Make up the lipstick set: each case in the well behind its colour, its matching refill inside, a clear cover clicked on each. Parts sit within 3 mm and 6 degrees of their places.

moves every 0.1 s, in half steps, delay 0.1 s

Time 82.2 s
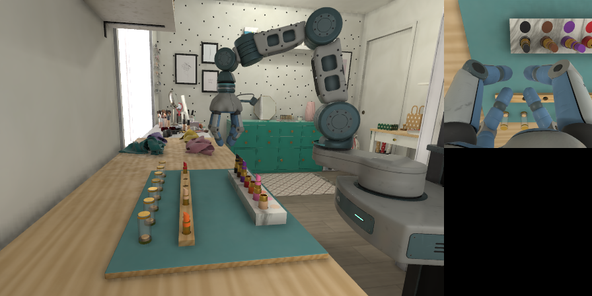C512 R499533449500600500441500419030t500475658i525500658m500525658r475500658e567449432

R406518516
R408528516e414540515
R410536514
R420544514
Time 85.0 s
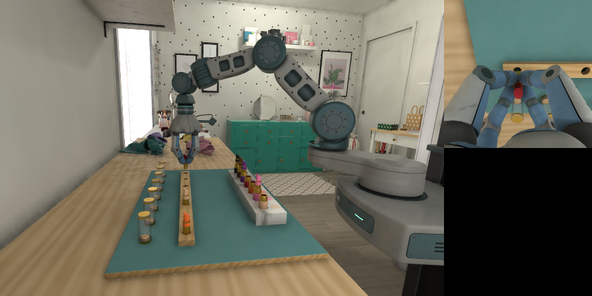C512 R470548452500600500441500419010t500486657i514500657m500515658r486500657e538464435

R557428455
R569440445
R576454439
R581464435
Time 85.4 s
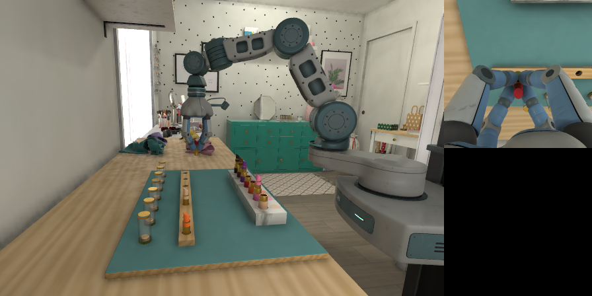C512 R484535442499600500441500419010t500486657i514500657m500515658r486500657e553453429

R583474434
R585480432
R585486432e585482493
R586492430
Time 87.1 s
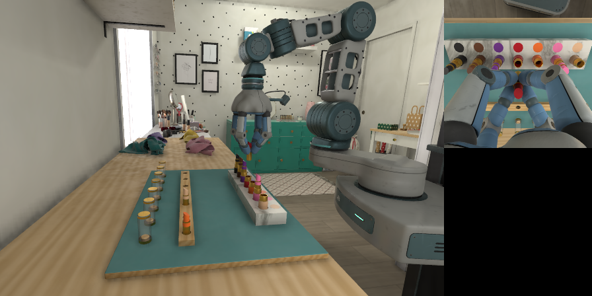C512 R521534412500600500442500419010t500486657i514500657m500515658r486500657e588446426

R500556502500500502500
R500548500
R500534498
R500530500
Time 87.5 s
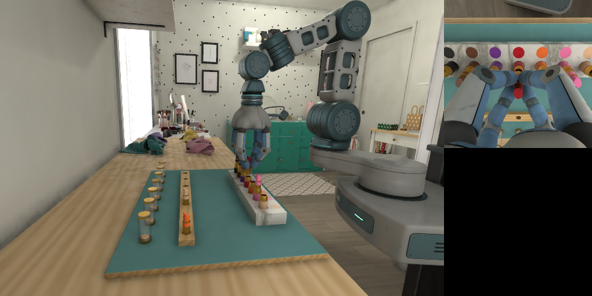C512 R521543412500600500441500419010t500486657i514500657m500515658r486500657e585446425

R500530500
R500520500
hold
hold
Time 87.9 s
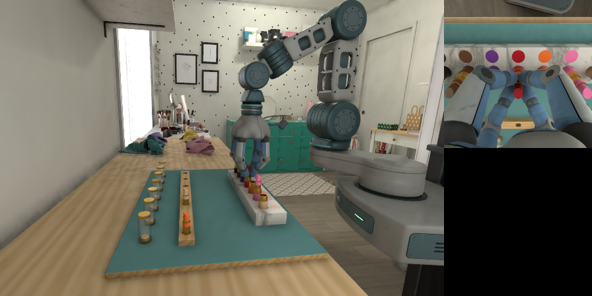C512 R521549412499600500441500419009t500486657i514500657m500515658r486500657e582446425

R500500500t500507497i489500495m500487494r512500494
Rt500502499i496500498m500496498r504500498
Rt500499500i501500500m500501500r499500500
R500500500t500497500i503500500m500503500r497500500
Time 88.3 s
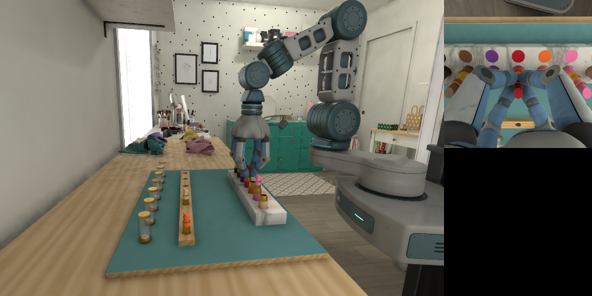C512 R521549412499600500441500419013t500484657i516500657m500517658r484500658e582446425

Rt500495500i505500500m500505500r495500500
Rt500490499i510500499m500510499r490500499
Rt500492500i508500500m500508499r492500500
R500492500i505500500m500505499r495500500
R500480500m500501500
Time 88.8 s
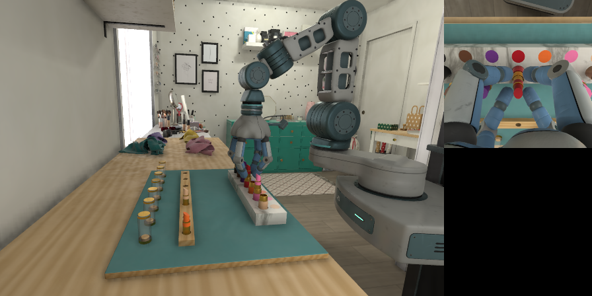C512 R521549412499600500442500419030t500476657i524500657m500524657r476500657e582446425

R498464500
R496446497
R481440491
R456446476
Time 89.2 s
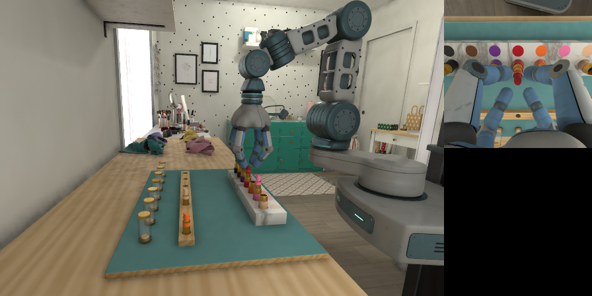C512 R520540412499600500442499419030t500475657i524500657m500525657r476500657e585446425

R432462461500500498500
R419482453
R417500453
R415514452
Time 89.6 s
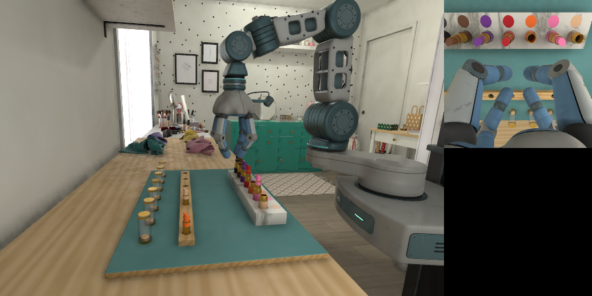C512 R504533402500600500442500419030t500475657i524500657m500525657r476500657e571447419

R417522455
R419530455
R426538458
R435546464
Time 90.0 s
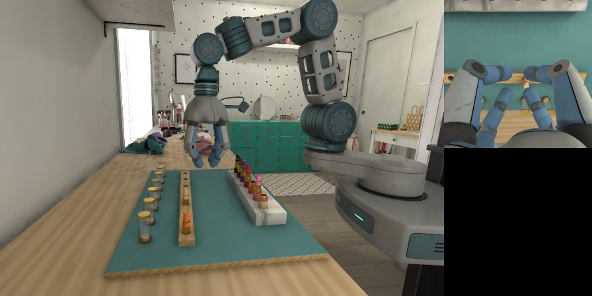C512 R487539393501600500442500419030t500475657i524500657m500525657r476500657e553450411

R448546470
R465540479
R481528491
R492514497
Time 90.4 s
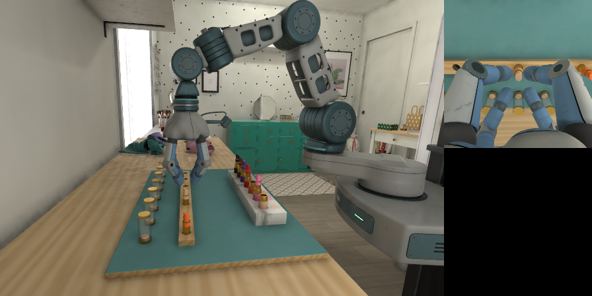C512 R480547388501600500442500419030t500475657i524500657m500525657r476500657e544454407

hold
hold
hold
R502510502
R502522500
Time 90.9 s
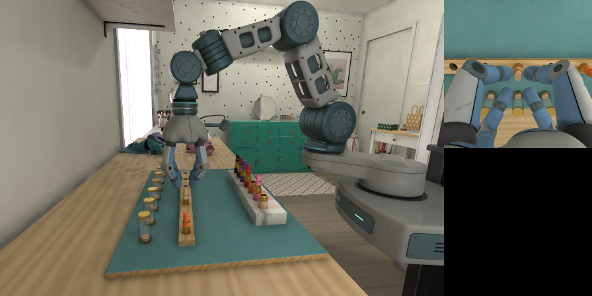C512 R479548388500600500442500419030t500475657i524500657m500525657r476500657e543455406

R502538500
R500546500t500505500i496500500m500495500r505500500
R500538500
R500526500t500505500i496500500m500495500
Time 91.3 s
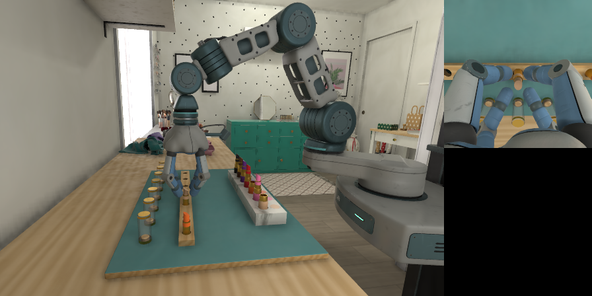C512 R479555388500600500442500419029t500476657i524500657m500524657r476500657e541456406

R500512500t500505500i496500500m500495500r505500500
Rt500505500i496500500m500495500r505500500
Rt500505500i496500500m500495500r505500500
Rt500505500i495500500m500495500r505500500
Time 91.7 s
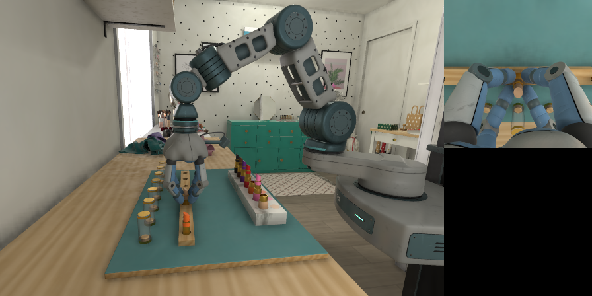C512 R479558388500600500442500419016t500483657i519500657m500518658r482500657e540457405

Rt500501500m500499500r505500500
R500494500i495500500r500500499
R500484500t500504498i495500498m500493497r506500497
R502468500t500509495i490500494m500487493r511500493
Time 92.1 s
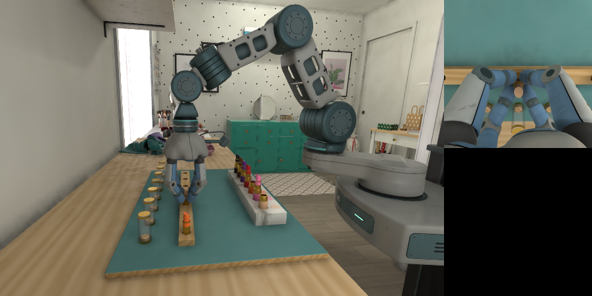C512 R479557388500600500442500419013t500484658i516500658m500517658r484500658e540457405

R504448499t500510495i488500493m500485492r514500493
R517432497t500508496i491500494m500488494r511500494
R534422492t500507497i491500495r510500495e550478515
R553424487t500508496i489500494m500487493r512500494
